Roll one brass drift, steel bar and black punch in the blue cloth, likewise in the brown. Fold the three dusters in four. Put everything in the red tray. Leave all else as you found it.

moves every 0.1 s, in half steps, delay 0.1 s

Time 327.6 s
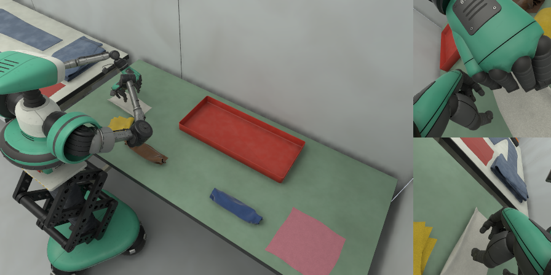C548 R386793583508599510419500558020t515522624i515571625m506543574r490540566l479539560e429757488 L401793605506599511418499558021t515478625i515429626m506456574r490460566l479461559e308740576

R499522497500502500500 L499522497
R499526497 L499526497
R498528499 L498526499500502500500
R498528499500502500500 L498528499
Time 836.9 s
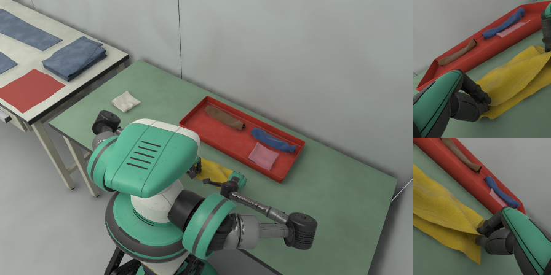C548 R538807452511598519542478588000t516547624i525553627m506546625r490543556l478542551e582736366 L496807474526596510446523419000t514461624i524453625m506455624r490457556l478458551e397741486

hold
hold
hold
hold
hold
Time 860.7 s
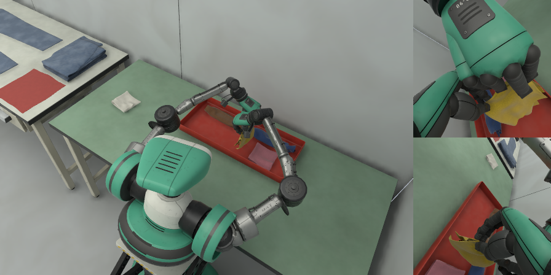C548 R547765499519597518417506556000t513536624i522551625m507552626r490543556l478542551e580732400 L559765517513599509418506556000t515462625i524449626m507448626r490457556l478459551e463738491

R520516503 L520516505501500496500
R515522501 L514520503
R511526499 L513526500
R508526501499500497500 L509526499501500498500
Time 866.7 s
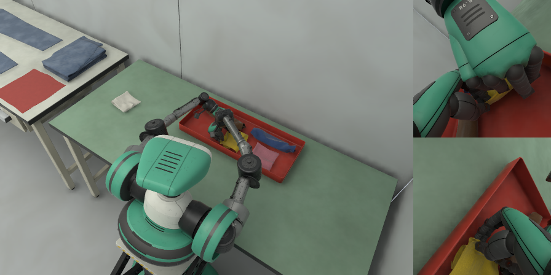C548 R524806522545590499424539551000t513536624i522551625m507551626r490543556l478542551e547746433 L536805540539591490424539552000t515462625i524449626m507448626r490457556l478459551e447765498

hold
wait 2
Rt507536482i498485493m498483490r500500501l500500501 Lt505462480i494519491m498516490r500500501l500500501
Rt504519492i500498497m499496495r500499502l501499503 Lt502481491i498506496m499504495r500501504l501502502
Rt503497499i503512500m500511499r500498505l501498507 Lt501504498i500489500m500489499r500502508l501502505
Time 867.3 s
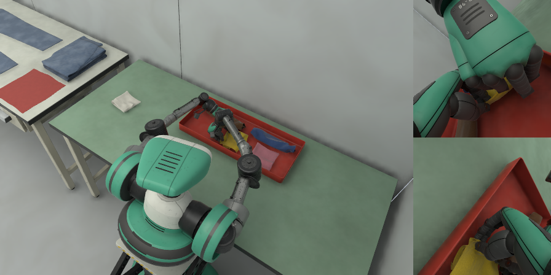C548 R524806522545590499424539551000t512536624i520551625m506551626r490543556l478542551e547746433 L536805540539591490424538552000t515462625i524449626m506448626r490457556l478458551e447765498

Rt503488500i504515501m500514500r500498508l500499504 Lt500513500i500485501m500485500r500501505l501502507
Rt502484501i503515501m500516501 Lt500516501i499484500m500485501
Rt500490501i502507501m500509501r500500504l500500502 Lt500511501i499491499m500492501r500500502l500500503
Ri501502500m500503500 Lt500503500i499497499m500498500
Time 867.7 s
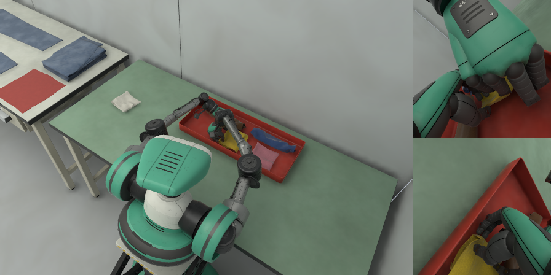C548 R523806522545590499423539551023t515528624i523567625m506566625r490540564l478540556e547746433 L536806541539591490424538552023t515472624i524434626m506433625r490459562l479461558e447765498

Ri500499500m500499500r500500501 Lr500500502l500500501
R500500500t500501500l501500501 L498498499i500501500m500501500r500500502
R497500501 L497498501
R495500503e494512506 L495500503r500501501
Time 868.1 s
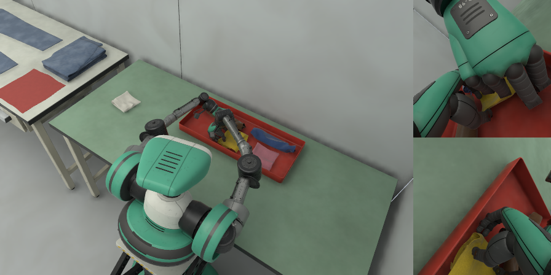C548 R524806522545590499424539551028t515525624i524568625m506568625r490540566l479540558e547746433 L536805541539591490424538552029t515475624i523431625m506431625r490459565l479461559e447765498

R494498504l500499501e492516504 L495500503
R495500503 L495500503
R495500503 L495498503
R496500501
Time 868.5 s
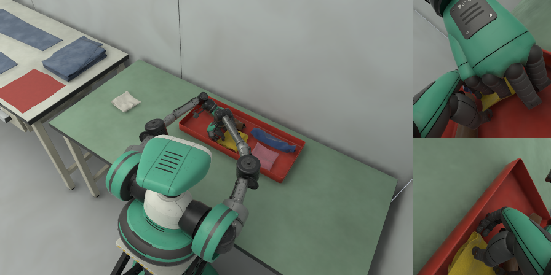C548 R522806523545590499423539551028t515525624i524568625m506568625r490540566l478539559e546748434 L535805541539591490424538552028t515475624i523432625m506432625r490460566l479461559e447765498

L497498501
hold
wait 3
R497492501 L497494501
R495484503501500503500 L497486503501500503500
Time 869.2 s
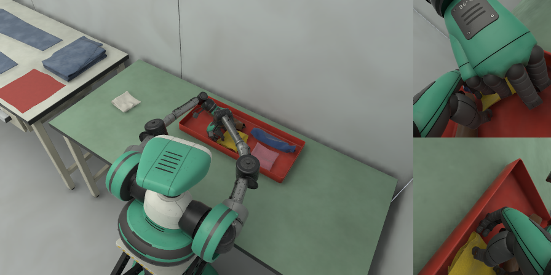C548 R522806523545590499423539551028t515525624i524568625m506568625r490540566l478539559e546748434 L534805541539591490424538552028t515475624i523432625m506432625r490460566l479461559e447765498

R492476504503500505500 L494476506503500503500
R492470504503500505500 L494470506504500506500
R490462503504500506500 L492462506504500506500
R490456503506500508500 L492458504504500508500e491470508
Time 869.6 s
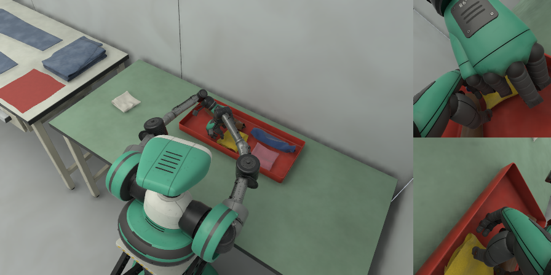C548 R521802524542591500423536552028t515525624i524568625m506568625r490540566l478539559e545747434 L533801543537592492423536552028t515475624i523432625m506432625r490460566l479461559e446762499

R494454500507500511500 L493454502505500510500
R496452494507500511500 L495454496507500511500
R494452485506500513500 L496452486506502513500
R493452478506502513500 L494452481506502513500
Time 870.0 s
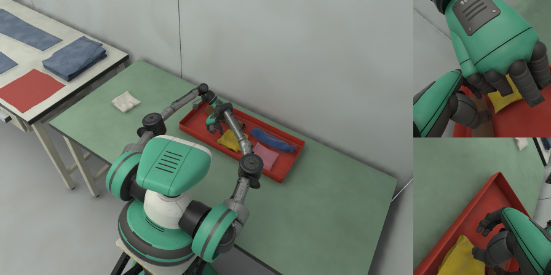C548 R519793524536593504420529553028t515525624i524568625m506568625r490540566l478539559e549744433 L532793543531595495421529554028t515475624i523432625m506432625r490460566l479461559e445756500

R491454471506502513500e542482474 L491452476506500515500
R488456466506500513500e543482472 L489456469506500515500
R485460463506500515500 L486460466506500515500
R485464463504500514500 L487464464506502513500
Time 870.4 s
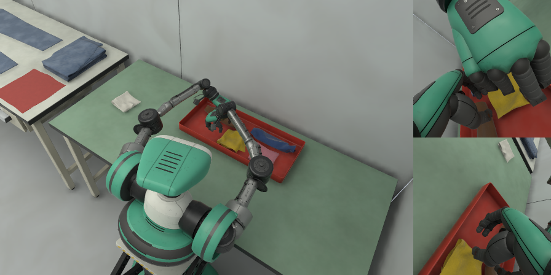C548 R517784519528596508419519555028t515525624i524568625m506568625r490540566l478539559e557741428 L530783539522598499419519555028t515475624i523432625m506432625r490460566l479461559e440751501

R487468464504500512500 L488468466504502512500
R489474465503500510500 L491474465503500510500
R493478464501502509500 L495478465501500509500
R496480461500502506500 L498480463502500507500e487482502
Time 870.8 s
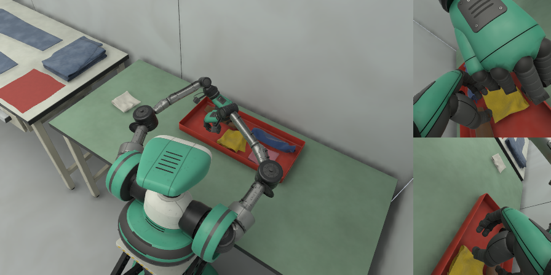C548 R514777512520597512418510556028t515525624i524568625m506568625r490540566l478539559e564740422 L527777532514599503418510556028t515475624i523432625m506432625r490460566l479461559e435747502

R500480458500500506500 L501480460500502506500
R505482455500500506500 L504482457500502506500
R508484452500500506500e531492464 L508484452500502506500
R510486451500500506500 L510486451500500506500
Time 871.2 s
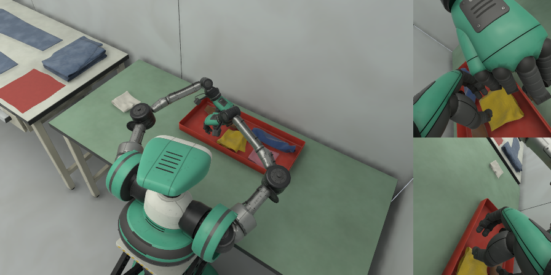C548 R513773504515598512418506556028t515525624i524568625m506568625r490540566l478539559e571740416 L527773524509600503418506557028t515475624i523432625m506432625r490460566l479461559e433744502

R512486447500500506500 L511486449500500506500
R514492448500500506500 L513492449500500506500
R513494454 L513492454498500506500
R511496461499500504500 L513496460498500506500
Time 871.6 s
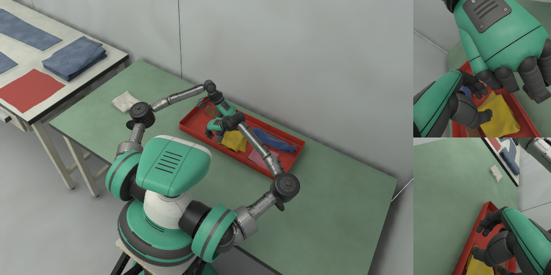C548 R515771493511599513417502556028t515525624i524568625m506568625r490540566l478539559e577740408 L529771514505600504418502557028t515475624i523432625m506432625r490460566l479461559e433742502

R508496471 L508496469
R505498479499500502500 L505498479
R502498488 L501498490
hold
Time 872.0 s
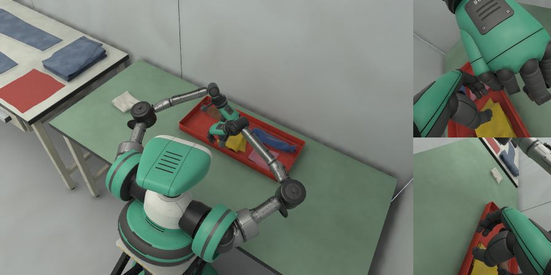C548 R517770487509599513417500556028t515525624i524568625m506568625r490540566l478539559e581741402 L531770508502600503418500557028t515475624i523432625m506432625r490460566l479461559e434742502

hold
R500500500 L500500500
R500502500 L500502500
R502514501e502550513 L502514501499502502500e515548507
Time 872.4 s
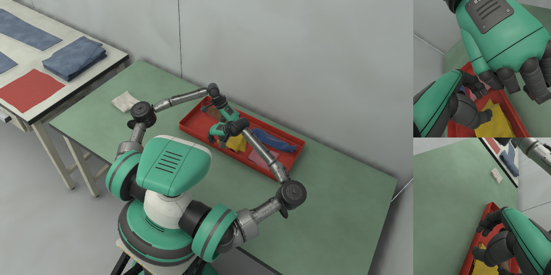C548 R517770486509599512417500556028t515525624i524568625m506568625r490540566l478539559e581741402 L532770507502600503418500557028t515475624i523432625m506432625r490460566l479461559e434742502

R501534503499500502500e501606530 L501534503e528604512
R505556504e499640540 L503556505e533640513
R504554506e495634539 L502554507e534634512
R500546500e493622540 L499544502e535622508
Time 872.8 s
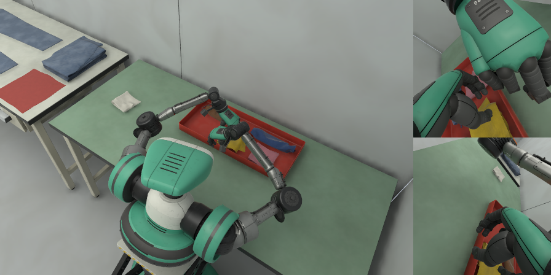C548 R518778487508599512417500556028t515525624i524568625m506568625r490540566l478539559e581758406 L532779508501600502418500557028t515475624i523432625m506432625r490460566l479461559e439758503

R497526495e488600540 L497524497e536602506
R498506493501502498500e485566531 L496504494503500499500e532568498
Re488530517 L497494495e520532496
R497492497501500498500
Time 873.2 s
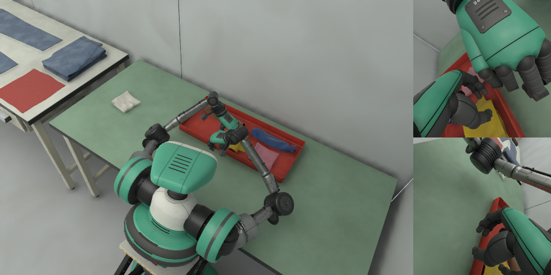C548 R518783487508599512418500557028t515525624i524568625m506568625r490540566l478539559e580779413 L532783508502600503418500557028t515475624i523432625m506432625r490460566l479461559e446780505

L499500497
hold
hold
Re511478491
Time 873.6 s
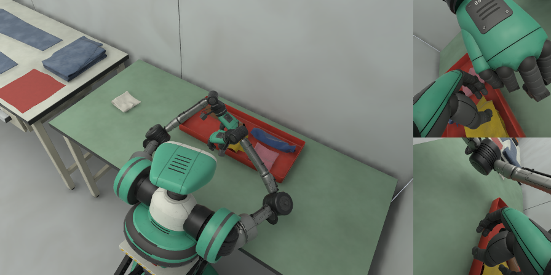C548 R517783486509599512418500557028t515525624i524568625m506568625r490540566l478539559e579779414 L532783507502600503418500557028t515475624i523432625m506432625r490460566l479461559e447780504

R498500499e524448479
R498498499e529428472
Re525424470
Re518426470
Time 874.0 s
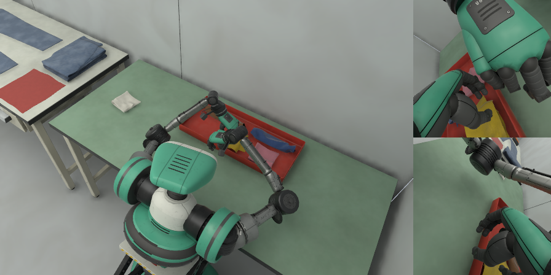C548 R517783486509599512418501557028t515525624i524568625m506568625r490540566l478539559e582771411 L532783507502600503418500557028t515475624i523432625m506432625r490460566l479461559e447780504

Re512426472
R498498499e508426471
Re503430473
Re498432476
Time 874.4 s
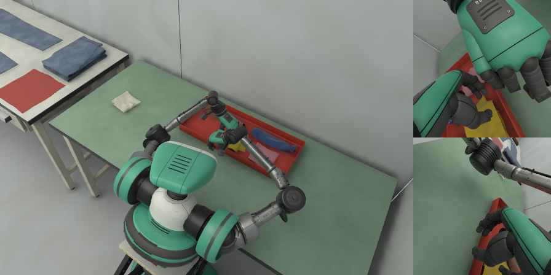C548 R517783486509599512418501557028t515525624i524568625m506568625r490540566l478539559e585756405 L532783507502600503418500557028t515475624i523432625m506432625r490460566l479461559e447780504

Re494440479
hold
hold
hold
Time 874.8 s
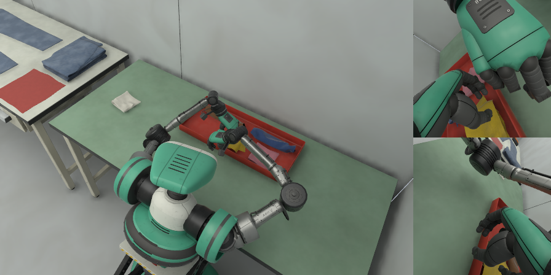C548 R518783487509599512418500557028t515525624i524568625m506568625r490540566l478539559e584744402 L532783507502600503418500557028t515475624i523432625m506432625r490460566l479461559e447780504

hold
hold
Le490490503
Le478472509
L501498498e468456513
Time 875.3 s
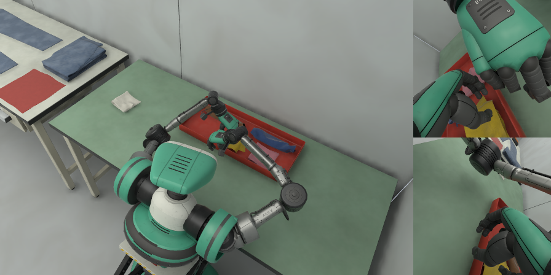C548 R518783487509599512418500557028t515525624i524568625m506568625r490540566l478539559e584744402 L532783507501600503418500557028t515475624i523432625m506432625r490460566l479461559e446780504

L499500497e466450512
Le465448509
Le470448507
L500500500e475448504
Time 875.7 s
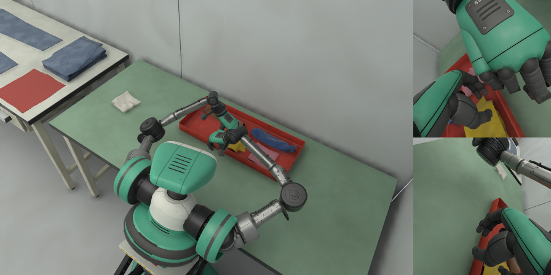C548 R518783487509599512418500557028t515525624i524568625m506568625r490540566l478539559e584744402 L532783507501600503418499557028t515475624i523432625m506432625r490460566l479461559e440770507

Le478448501
Le484456499
hold
hold
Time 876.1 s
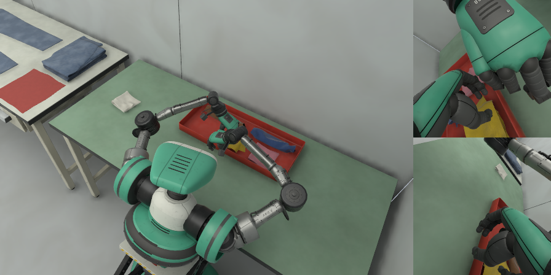C548 R518783487509599512418500557028t515525624i524568625m506568625r490540566l478539559e584744402 L532783507502600503418499557028t515475624i523432625m506432625r490460566l479461559e435760507

hold
hold
hold
R501498509t500499500i500501500m500501500 L501498509
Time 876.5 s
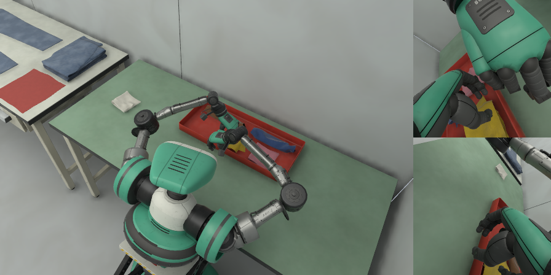C548 R518783487509599512418500557028t515525624i524568625m506568625r490540566l478539559e584744402 L532783507502600503418500557028t515475624i523432625m506432625r490460566l479461559e435759507

R501498522502500501500 L502500520
R504500537 L505502535
R507500547e483500530 L505502546503498499500
R509502554503498499500e481498532 L507502553
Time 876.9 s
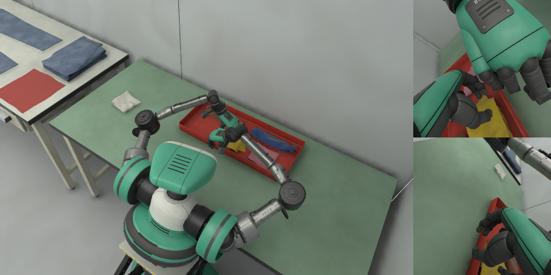C548 R518783491509599513418500557029t515524624i524569625m506569625r490540566l478539559e583745404 L532783511502600503418500557028t515475624i523432625m506432625r490460566l479461559e436759507

R509502556 L507502553503500499500
R509504556503500499500 L507502553503500499500
R508506551 L509506549503500499500
R507506547503500499500 L507508547503500497500
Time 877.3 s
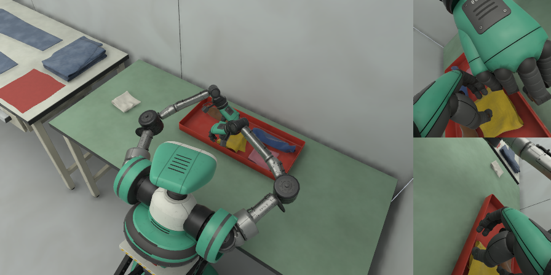C548 R520784502509599514417500556030t515524624i524569625m506569625r490540566l478539559e579745412 L534784522503600504418500557028t515475624i523432625m506432625r490460566l479461559e441759506

R508506545 L507508542
R507508541503500499500 L504508539503500499500
R506510538503500499500 L505510535503498499500
R506510534504500499500 L506512532
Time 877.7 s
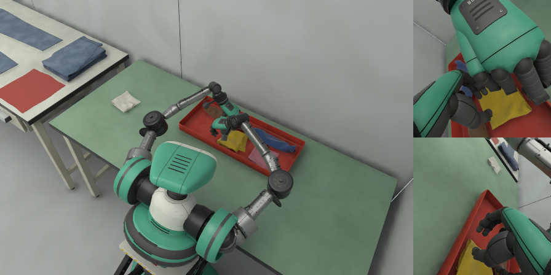C548 R521785511510598514417500556030t515524624i524569625m506569625r490540566l478539559e575748418 L535785531504600506418500557028t515475624i523432625m506432625r490460566l479461559e446760505

R507514530 L506514527503500499500
R506522527 L505522523e512500496
R506532525e489510515 L504532520
R504540520 L502538520
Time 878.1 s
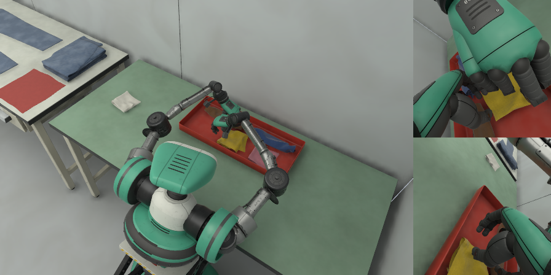C548 R523788518510598516417499556030t515524624i524569625m506569625r490540566l478539559e572750422 L536789537504600507418500557028t515475624i523432625m506432625r490460566l479461559e450760504

R505540516 L502540513
R503536510 L501534509
R502524507 L501524504
R501512503 L499512502
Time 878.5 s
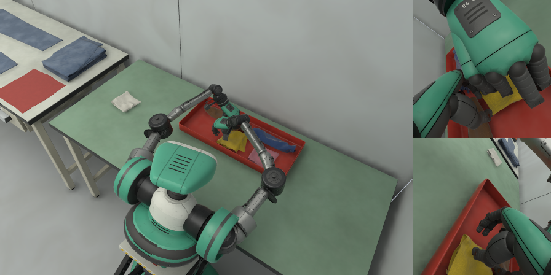C548 R524797521510598516417499556030t515524624i524569625m506569625r490540566l478539559e570754424 L536797540504600507418500557028t515475624i523432625m506432625r490460566l479461559e452763504

hold
hold
hold
R498502499 L500502500
R497506501 L499506502
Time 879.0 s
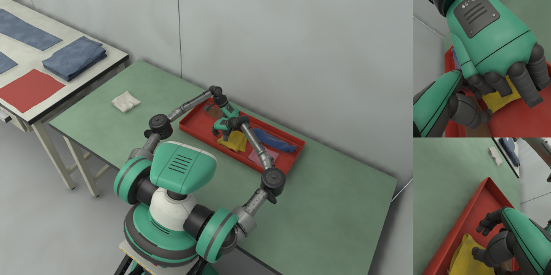C548 R524798522510598516417499556030t515524624i524569625m506569625r490540566l478539559e570755424 L536798540504600507418500557028t515475624i523432625m506432625r490460566l479461559e451763504

R499510502 L497510501
R499512502501500498500 L496514501
R499516502 L496516501
R499518502 L498518499
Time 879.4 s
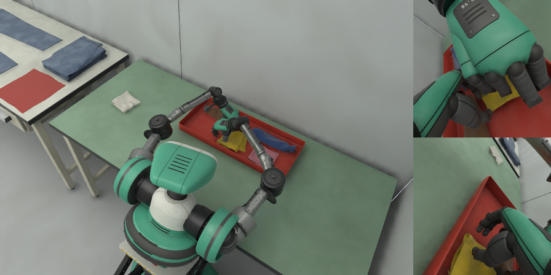C548 R524800522510598516417499556030t515524624i524569625m506569625r490540566l478539559e570756425 L536800541504600507418500557028t515475624i523432625m506432625r490460566l479461559e451764504

R500518500 L498516499
R500518500 L500516500
R500516500 L500516500
R500516500 L501516498
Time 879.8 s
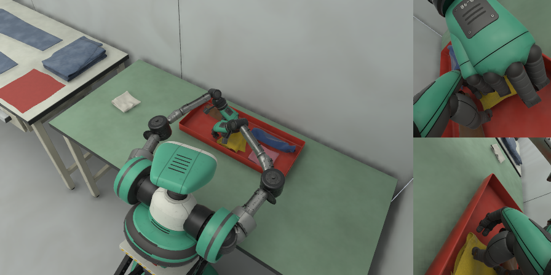C548 R524804522511598516417500556030t515524624i524569625m506569625r490540566l478539559e570757425 L536804541504600507418500557028t515475624i523432625m506432625r490460566l479461559e450766505

R500512500 L499512497
R501508498 L498508499
hold
hold
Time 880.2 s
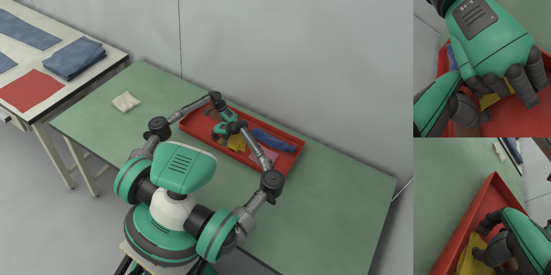C548 R524807522511598517417500556030t515524624i524569625m506569625r490540566l478539559e571759425 L536807541504600507418500557028t515475624i523432625m506432625r490460566l479461559e450768505

R498500499
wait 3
R500502500 L500504500
R500504500 L500506500i501500500
hold
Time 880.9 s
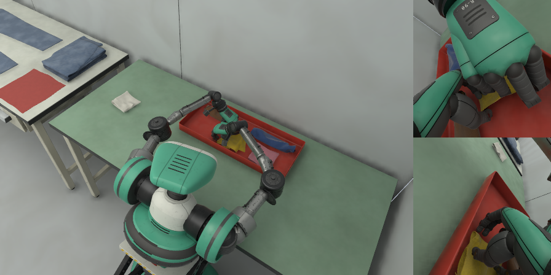C548 R524807522511598517417500556030t515524624i524569625m506569625r490540566l478539559e571759425 L536807541505600507418500557028t515475624i523432625m506432625r490460566l479461559e450768505

hold
hold
Rt500505500i500495500m500495500 Lt500495500i500504500m500505500
hold
Rt500505500i500495500m500495500 Lt500495500i500504500m500505500
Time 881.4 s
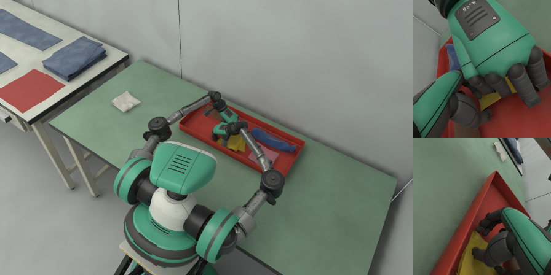C548 R524807522511598517417500556028t515525624i524568625m506568625r490540566l478539559e571759425 L536807541505600507417500557026t515474624i524432625m506433625r490460566l479461559e450768505

Rt500504500i500495500m500495500 Lt500496500i500505500m500505500
Rt500504500i500495500m500495500 Lt500496500i500505500m500505500
Rt500504500i500495500m500495500 Lt500496500i500501500m500506500
Rt500505500i500495500m500495500 Lt500495500m500506500
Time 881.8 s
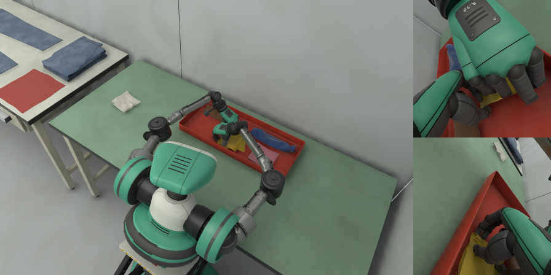C548 R524807522511598517417500556015t515531624i524561625m506561626r490540566l478539559e571759425 L536807541505600507418500557016t515468625i524435626m506440626r490460566l479461559e450768505

Rt500505500i500494500m500495500 Lt500495500m500506500
Rt500505500i500494500m500494500 Lt500495500m500507500
Rt500505500i499493500m500494500 Lt500494500m500502499
Rt500505500i499493499m500494500 Lt500493499
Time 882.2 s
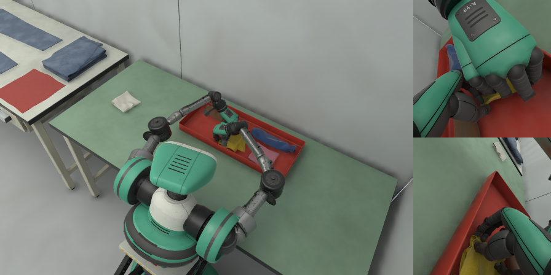C548 R524807522511598517417500556003t515536625i524555626m506555626r490540566l478539559e571759425 L536807541505600507418500557011t515465625i524435626m507444627r490460566l479461559e450768505

Rt500506499i499493498m500494499 Lt500491499
Rt500508499 Lt500493499i500502500m500504499
Rt501511497i498494498m499494497 Lt502482493i499509497m499510495r500500499l500500499
Rt503526489i496487495m498487492r500500498l501501498 Lt504469485i497517495m498516492r500500497l501500497
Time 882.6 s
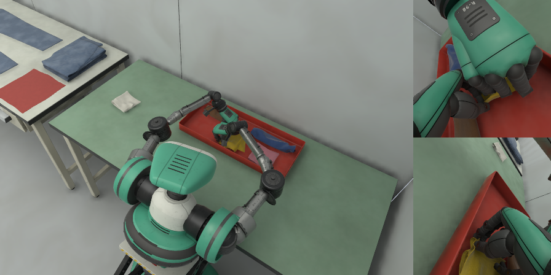C548 R524807522511598517417500556000t515537626i525551626m507552627r490540566l478539559e571759425 L536807541505600507418500557007t515460626i524433626m507444626r490460566l479461559e450768505

Rt505538480i493480491m497480487r500500497 Lt506461477i497520492m498521488
Rt505541477i493479490m499480487r500500497l501500497 Lr500500497l501499497
Rt506535479i492481490m499488492r500500497l501500498 Lr500500497
Rt505536479i492481490r500500497l500500498 Lt502467480i497516494l500500498
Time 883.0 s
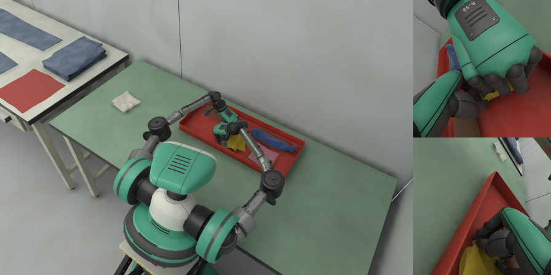C548 R524807522511598517417500556000t515544624i525549625m505543622r490540563l479540557e571759425 L535807541505600507418500557000t518454623i524439624m505448624r491460563l479461556e450768505

Rm498487492r500500497l500500498 Lt502467480m499516490r500500497l500500498
Rr500500497l500500498 Ll500500498
Rr500501497l500501498 Lr499499497l500499498
Rl500501498 Ll500499498
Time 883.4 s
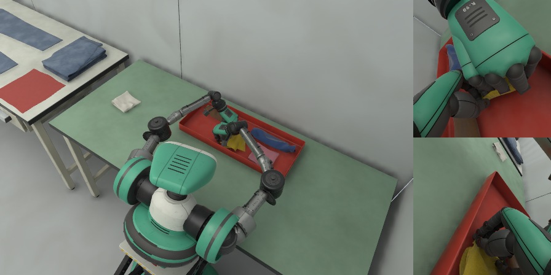C548 R524807522511598517417500556000t515544624i525549625m506544622r490540560l479540554e571759425 L535807541505600507418500557000t519454623i524439624m506448624r491460559l479460553e450768505

Rr500501498l500501498
Rr500501498 Lr500499499l500499499
Rl500501499
Rr500501499l500501499 Lr500499499l500499499
Rr500502499 Lr500499499
hold
Lr500499499
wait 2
